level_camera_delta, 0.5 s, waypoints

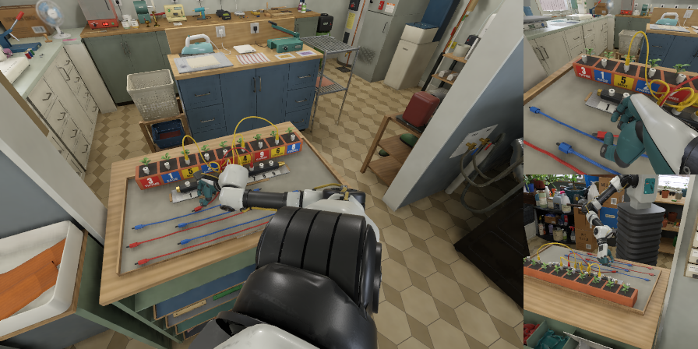R -227 637 501, -49 84 -25, -38 5 92, 11, tips 17 28 106, 17 65 108, 6 43 74, -10 40 66, -21 39 59. Base. Head -66 45. Camera 704, 0 71 70, 100 0 0

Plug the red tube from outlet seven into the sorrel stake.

R490530502500466499501t500500500i500500500m499501500r500500500l499500499 B500500500
